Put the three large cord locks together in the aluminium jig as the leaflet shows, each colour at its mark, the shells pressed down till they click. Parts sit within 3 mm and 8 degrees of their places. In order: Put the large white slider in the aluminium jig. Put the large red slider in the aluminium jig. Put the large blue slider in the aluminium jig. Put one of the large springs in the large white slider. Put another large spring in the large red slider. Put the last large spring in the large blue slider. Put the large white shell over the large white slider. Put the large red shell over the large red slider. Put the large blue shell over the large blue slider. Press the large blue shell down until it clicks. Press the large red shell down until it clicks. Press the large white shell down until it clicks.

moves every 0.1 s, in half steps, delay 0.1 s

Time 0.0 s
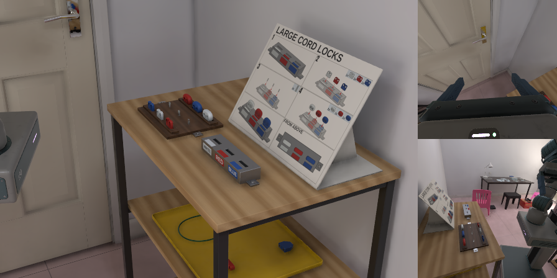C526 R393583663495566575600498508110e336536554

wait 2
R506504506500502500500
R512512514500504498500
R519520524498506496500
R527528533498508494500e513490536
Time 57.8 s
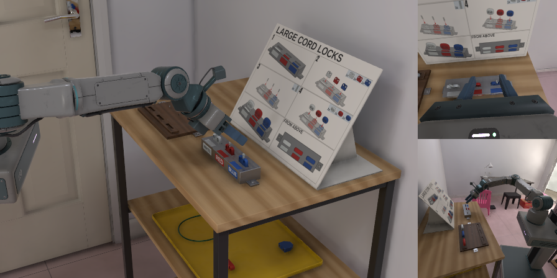C526 R518653567565569532545500411055e408603498

R468500599
R468502599
R468504599e543494535
R468504599e545502535
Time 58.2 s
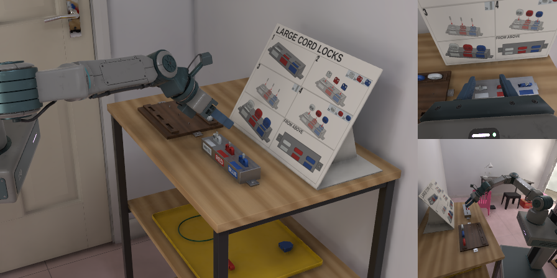C526 R511652587564569532545500411055e414598504

R468504599e549504541
R466504599e551502547
R466506599500498500500
R470512595
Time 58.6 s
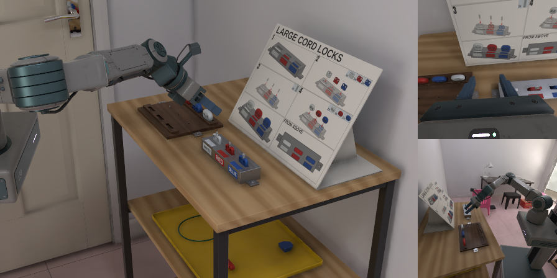C526 R504653608564569533545500411055e425599513

R472520589e553514559
R476530573
R483536552
R489534530502500498500
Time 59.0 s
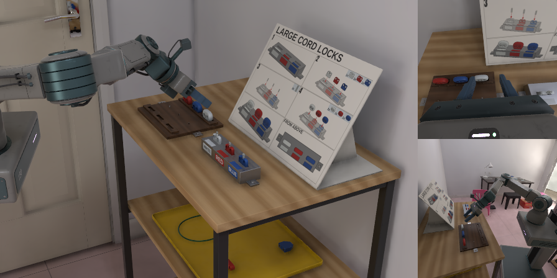C526 R498657627564570533546500411055e435601525

R494530514
R498518504500500500500
hold
hold
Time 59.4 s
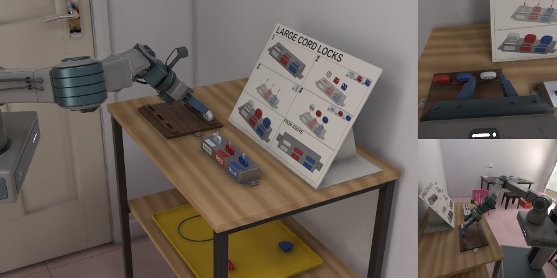C526 R496664631564569533546500411055e439605528

hold
R506506502
R514514506
R522522509
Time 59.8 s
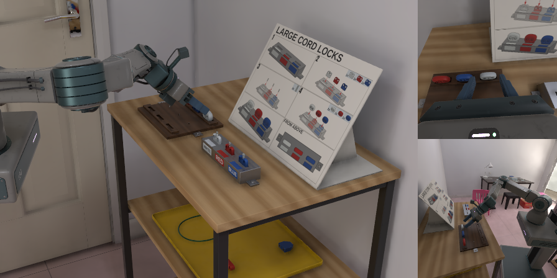C526 R497664631564569533546500411055e439605528

R526526511
R522522511
R514516508e508520506
R506508502
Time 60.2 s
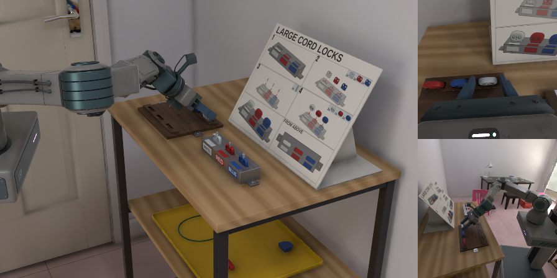C526 R502669633564569533546500411055e441609531

R502502500500502500500
hold
R500500502500500500460
R500500500500500500460
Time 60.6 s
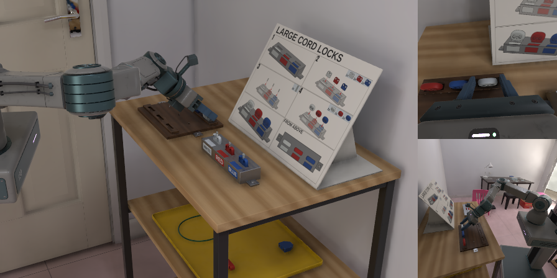C526 R502670634564569533545500411052e442611532

R500500500500500500460
R500500500500500500490
R500500500500500500490
R500500500500500500490
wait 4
R500484500
R500464498
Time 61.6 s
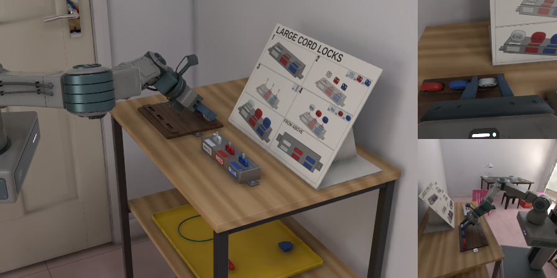C526 R502670634564569533545500411043e442611532

R500442492
R502428482e478452483
R507428454e465456463
R512436424e449460443
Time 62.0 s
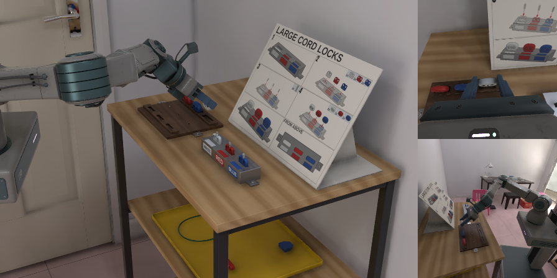C526 R503659632565569533545500411043e439603530

R514460400e440472430
R517482390e436488426
R517498386e436502428
R517504390e440506436
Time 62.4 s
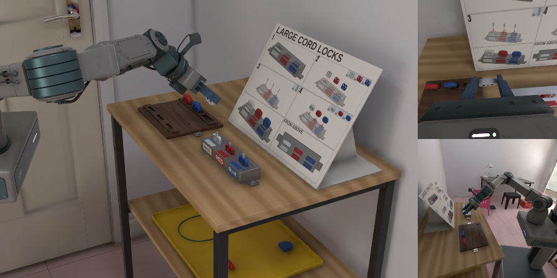C526 R505650613565569533545500411043e427597517

R514512404e449512449
R512522424e463516463
R507530452e479520475
R505528476e492518488
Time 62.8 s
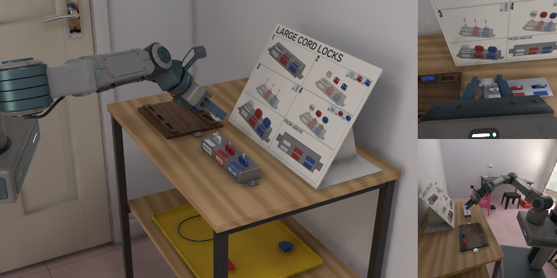C526 R508652593565569533545500411043e416599505

R502518492e500512496
hold
hold
R500500500
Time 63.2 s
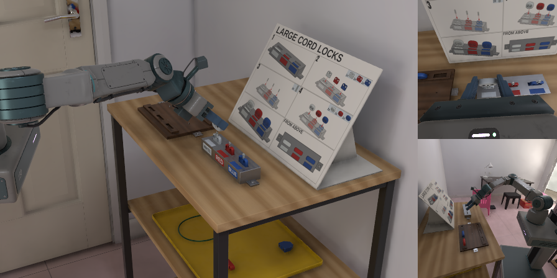C526 R509656589565569533545500411043e416602504

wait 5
R498504500
R498506502
R498508502500500502500
R498508502
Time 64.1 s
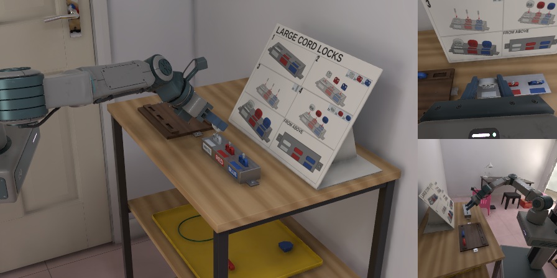C526 R509657590565569533545500411043e416602504

R500510500
R500512500
hold
hold
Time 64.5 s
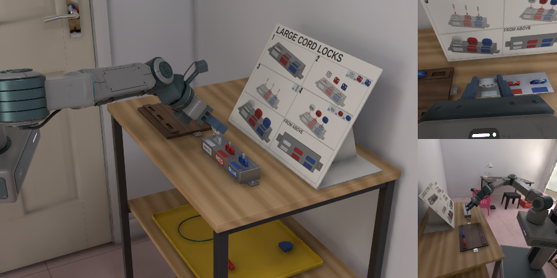C526 R509659590564569533545501411043e416603504

hold
R500506500
R500512500
R500516500
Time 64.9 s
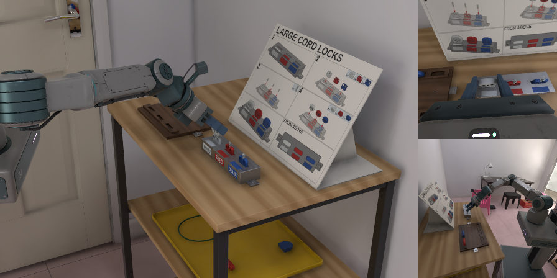C526 R509660590564569533545500411043e416603504

R500516500
R500514500
R500510500
R500508500
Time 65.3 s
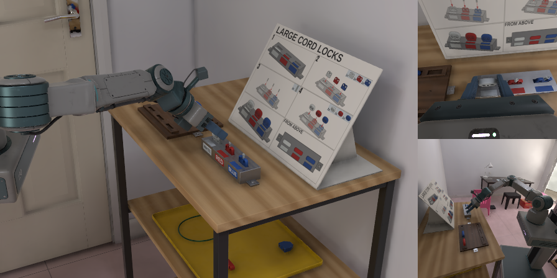C526 R509663590564569533545501411043e417605503

hold
R500502500
R500502500500500500512
hold
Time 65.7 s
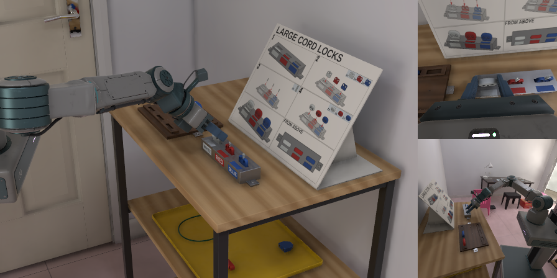C526 R509664590564569533545500411043e417606503

hold
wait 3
R494482498e494494498
R486466502
R473456521
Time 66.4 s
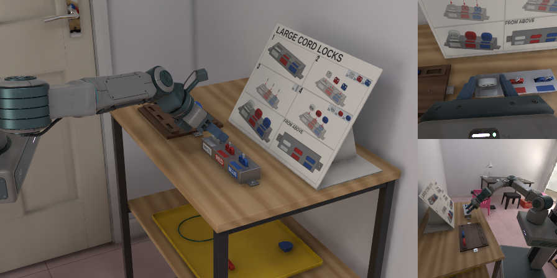C526 R508663590564569533545501411055e417606503

R467458545
R462470575e527480529
R462486595e547494541
R463498607500500498500e561502556
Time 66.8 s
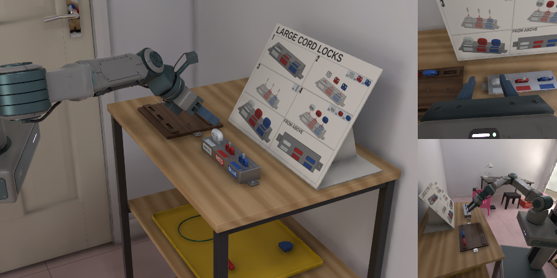C526 R502655598564569533545501411055e418600506

R465502609e564502564
R465504609e564504570
R463504609e564504580
R463504609e562506586
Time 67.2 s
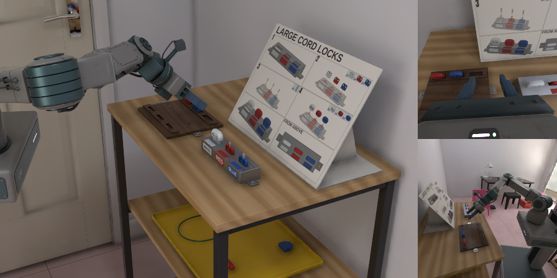C526 R494655621564569533545500411055e431601519

R463504609
R465508605502500498500
R467512601
R470520587e538516587
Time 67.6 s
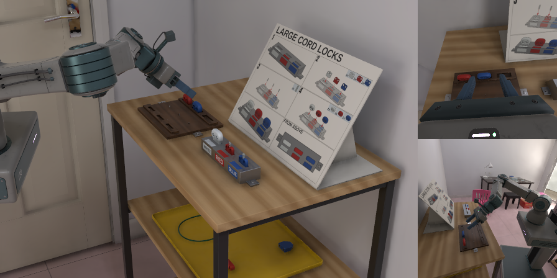C526 R487656644565569533545500411055e443601538

R476526571e530522573
R485530544e519522546
R493526522e511520524
R496518508
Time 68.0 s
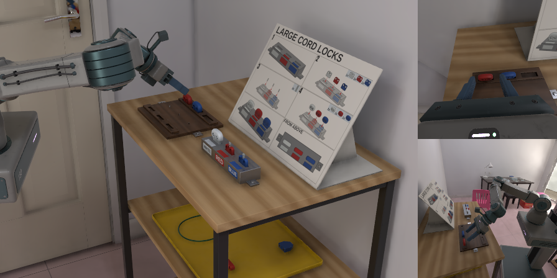C526 R482661659565568533545500411055e449605554

hold
hold
hold
hold
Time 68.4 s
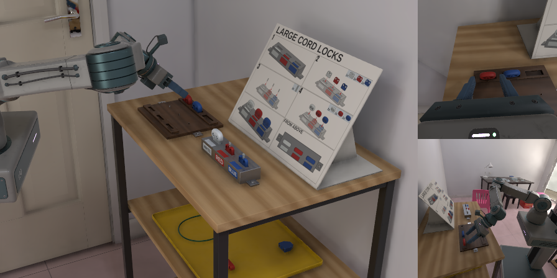C526 R481664660565568533545500411055e450606555

hold
R508506502
R514514506
R522522511
R524524513
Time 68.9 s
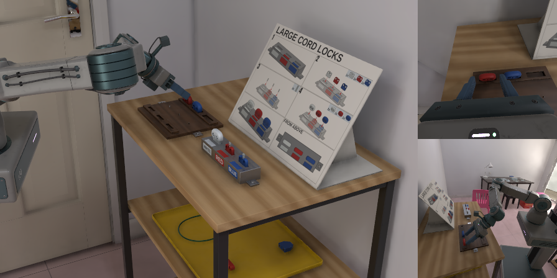C526 R483666661565568533545500411055e450607556

R520522510
R514516508
hold
R502502500
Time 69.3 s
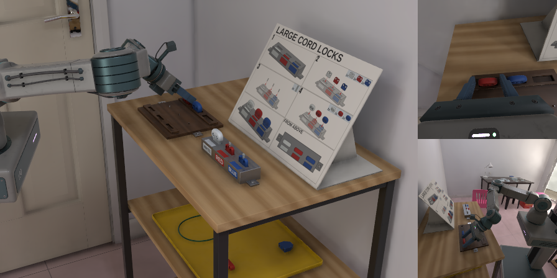C526 R487670663565568533545500411055e452610558

hold
R500500500500500502460
R500500500500500502460
R500500500500500500490
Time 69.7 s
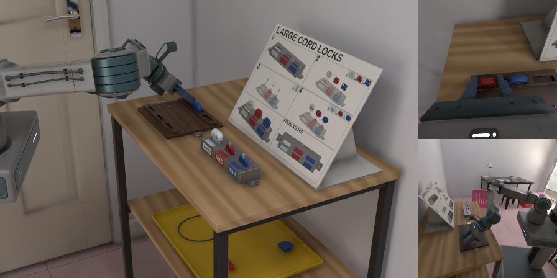C526 R487670663565569533545501411043e452611558

R500500500500500500490
R500500500500500500490
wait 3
R500484498
R500464498
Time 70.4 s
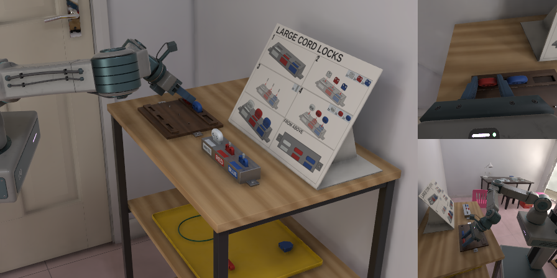C526 R487670663565569533545500411043e452610558

R502442492e490466488
R506430482e486462480
R515430454e477458451
R522438427e468462429
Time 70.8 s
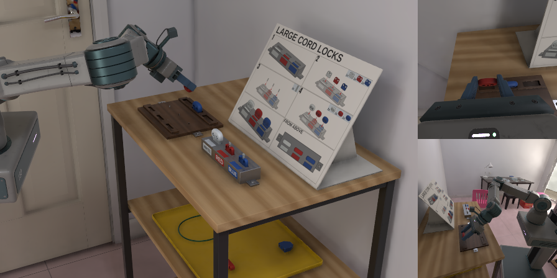C526 R488657660565569533545501411043e450604555

R530460405e460476409
R535482397e458494405
R537496393498500500500e456502409
R537500391e452506411
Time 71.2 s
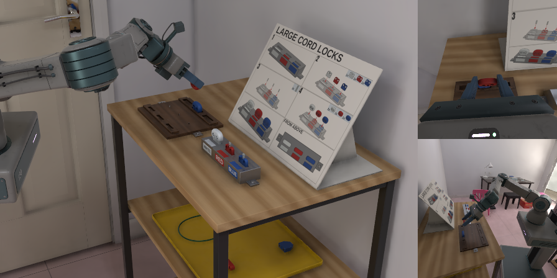C526 R495650641565569533545501411043e442599538

R535500391
R535500391
R535500391e442504427
R537500391e444508433
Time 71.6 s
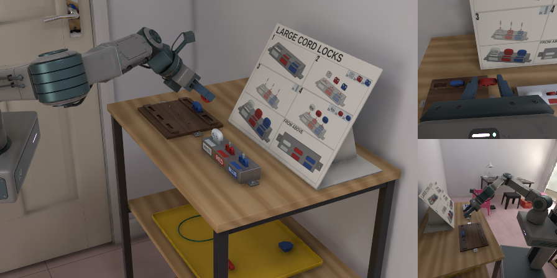C526 R502650617565569533545500411043e431599520

R537500391e445510441
R535502393e447508449
R535504393e449508455
R535506397e455510461
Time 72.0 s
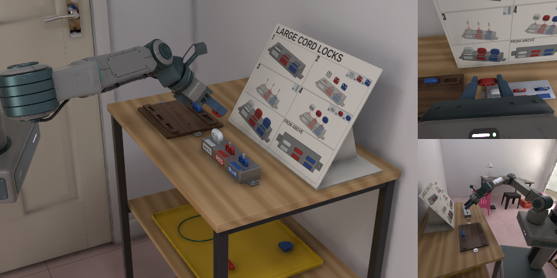C526 R510650594565569533545500411043e419601507

R528514411e467518469
R524522429e475520475
R515526454e488522486
R509528476
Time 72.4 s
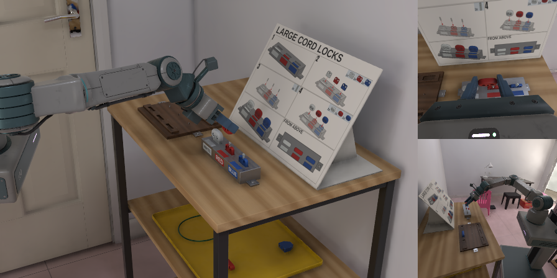C526 R515653577565568533545500411043e412604500

R502518492
hold
R500500500500500502500
hold
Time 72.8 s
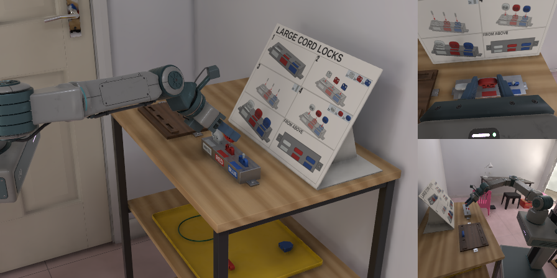C526 R516657575565569533545500411043e411607499

R500500502
hold
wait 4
R500502500
R500506500
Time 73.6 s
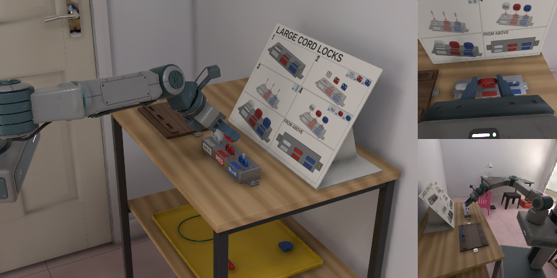C526 R516657575565569533545500411043e411607499

R500508500
R500510500
R500512500
hold
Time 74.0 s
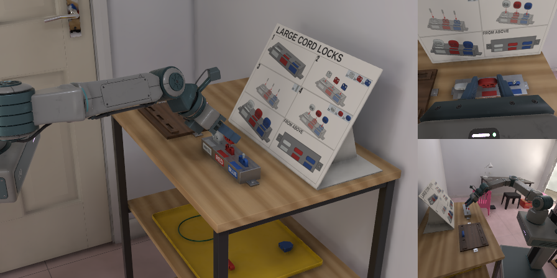C526 R516658575565569533545500411043e412607499

hold
hold
R500506500
R500512500
